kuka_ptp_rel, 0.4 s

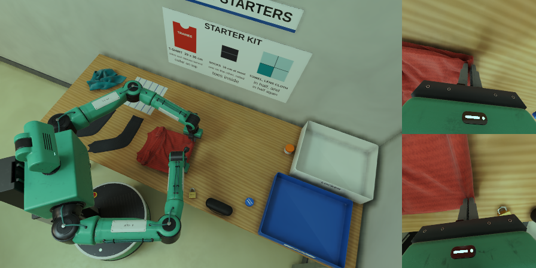R joints 86 20 -101 92 84 -77 20, 588 -27 873, 4 0 -100, 81 -59 3, 2. L joints 86 25 -100 68 91 -75 97, 726 158 871, 3 -3 -100, 80 -60 4, 7. Torso joints 634. Base. Camera 508 -555 2303, 17 45 -88, 95 -30 3

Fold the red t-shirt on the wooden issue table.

R: PTP_REL {A1 3.86, A2 -0.57, A3 0.35, A4 3.34, A5 1.17, A6 -2.82, A7 3.42}
R: GRIP(3.0)
L: PTP_REL {A1 3.44, A2 3.83, A3 0.07, A4 6.55, A5 0.63, A6 0.03, A7 2.48}
L: GRIP(5.1)
